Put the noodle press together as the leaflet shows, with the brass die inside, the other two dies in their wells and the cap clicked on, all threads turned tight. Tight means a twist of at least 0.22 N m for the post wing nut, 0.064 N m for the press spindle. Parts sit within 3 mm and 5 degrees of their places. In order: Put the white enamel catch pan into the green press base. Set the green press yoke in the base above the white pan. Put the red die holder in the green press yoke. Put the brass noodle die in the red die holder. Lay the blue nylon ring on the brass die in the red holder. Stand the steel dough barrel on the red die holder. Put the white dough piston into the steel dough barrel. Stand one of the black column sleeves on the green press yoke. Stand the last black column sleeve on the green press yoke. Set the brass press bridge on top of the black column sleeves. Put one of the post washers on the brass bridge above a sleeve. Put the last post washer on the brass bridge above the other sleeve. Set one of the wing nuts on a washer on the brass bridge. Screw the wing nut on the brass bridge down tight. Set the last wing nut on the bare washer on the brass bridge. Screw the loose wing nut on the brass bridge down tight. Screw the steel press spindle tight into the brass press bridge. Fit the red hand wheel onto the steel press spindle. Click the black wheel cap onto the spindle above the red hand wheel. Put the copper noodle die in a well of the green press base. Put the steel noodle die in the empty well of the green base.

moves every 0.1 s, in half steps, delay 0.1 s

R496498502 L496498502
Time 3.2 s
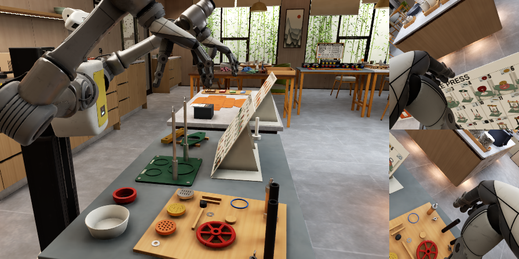C517 R493523423500600500599500513104t509490633i525612635m507613635r489613631e412534390 L527530537500600500401500487104t509510633i525388635m506387635r489387631e472489616

Rt500498500i500503499m500501500
Rt499491496i500512494m500507496r500503499
Rt498481490i500523486m500515490r500512493 L498498502
Rt498476486i500524482m500522484r500522485
Rt498481487i500518482m500521483r500523483
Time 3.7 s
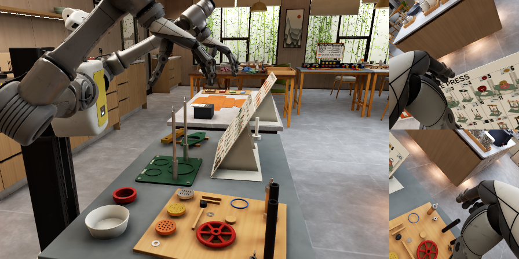C517 R493523423500600500599500513104t507472624i525633623m507628625r489625624e412534390 L527530537500600500401500487104t509510633i525388635m506387635r489387631e472489616

Rt499489490m500512489r500518484
Rt500495495m500508493
hold
Rm500502498
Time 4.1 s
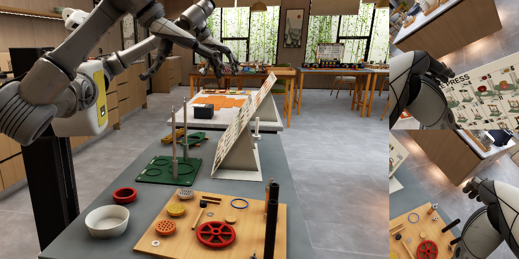C517 R493523423500600500599500513104t506461615i525642612m507642613r488643608e412534390 L527530537500600500401500487104t509510633i525388635m506387635r489387631e472489616

L491502521
L485506549
L477512580
L473516600
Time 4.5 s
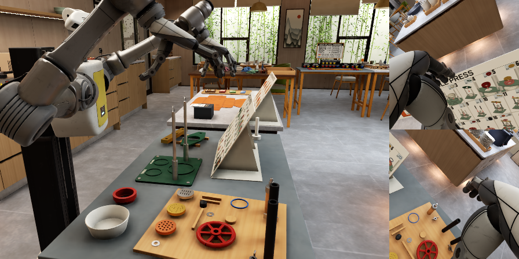C517 R493523423500600500599500513104t506461614i525642612m507642612r488643608e412534390 L524532547500600500401500487104t509510633i525388635m506387635r489387631e470490626

L469518608
L467518609
R498498500 L465518605
L463518605
